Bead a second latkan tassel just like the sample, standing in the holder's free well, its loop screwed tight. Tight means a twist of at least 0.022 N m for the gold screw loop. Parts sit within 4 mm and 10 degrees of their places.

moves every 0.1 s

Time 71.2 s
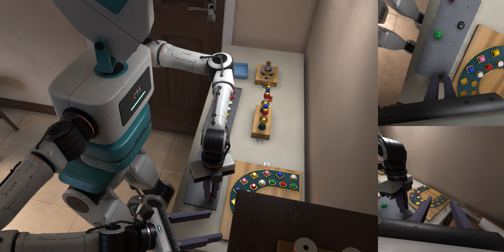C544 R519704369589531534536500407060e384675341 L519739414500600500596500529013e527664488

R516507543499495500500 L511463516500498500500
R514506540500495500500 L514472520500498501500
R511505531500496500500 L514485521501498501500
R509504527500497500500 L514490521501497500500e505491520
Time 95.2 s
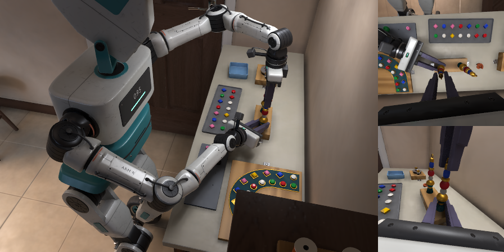C544 R575735497565531569573500431023e484706393 L573709494500600500513500599021e529653554

L500501500500448500500e499496500
L500500500500448500500
L500499500500448500500
L500500500500448500500
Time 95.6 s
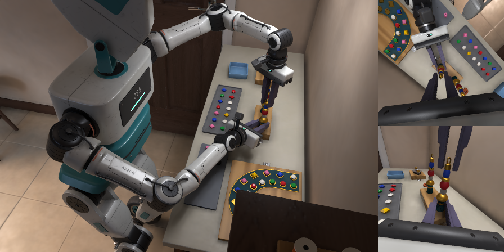C544 R575735497565531569573500431023e484706393 L573709495500600501431500572021e528652553

L500500500500448500500e498495501
L500500500499448500500
L500500500500448500500
L500500500500452500500
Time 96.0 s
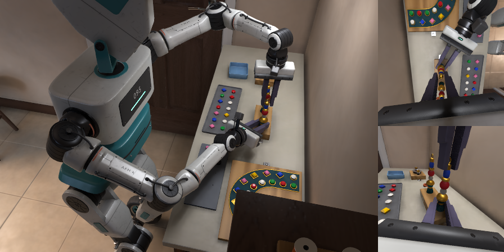C544 R575735497565531569573500431023e484706393 L573709495500600500400500501021e528651553

L500500500500471499500e498495501
L500500500500490500500
hold
L500500500500500500490
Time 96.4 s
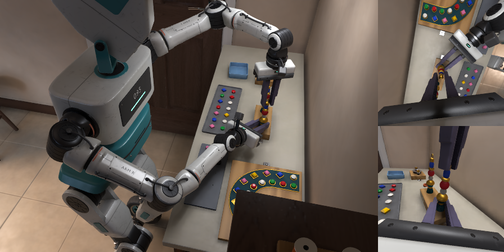C544 R575735497565531569573500431023e484706393 L573709494500600500401500484021e528650553

hold
hold
hold
hold
hold
